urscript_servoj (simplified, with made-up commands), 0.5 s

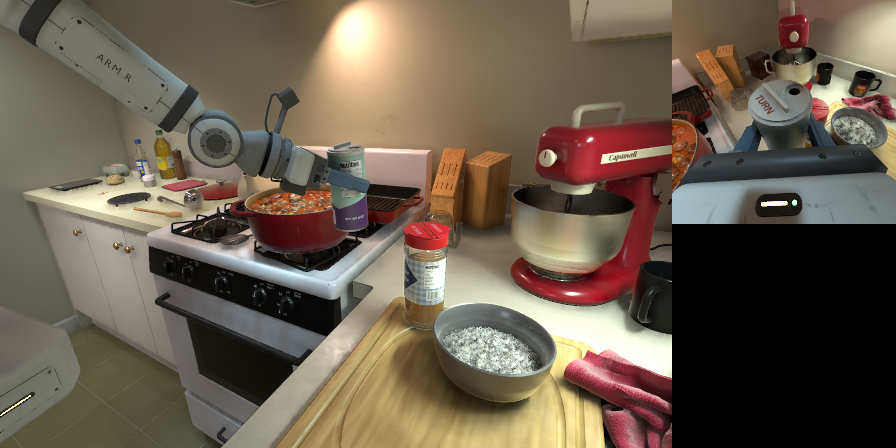R joints -48 23 111 7 -21 -5, 524 506 279, 64 65 -40, 71 -71 -2, 58. Torso joints 591. Camera 747 -29 418, -41 84 -35, 91 42 -6
servoj([-0.8443, 0.3988, 1.9436, 0.1306, -0.3660, -0.0854])
rq_move(119)
set_torso([0.591])

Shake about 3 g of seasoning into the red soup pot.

servoj([-1.0326, 0.4346, 1.8952, 0.2124, -0.3824, -0.1460])
rq_move(126)
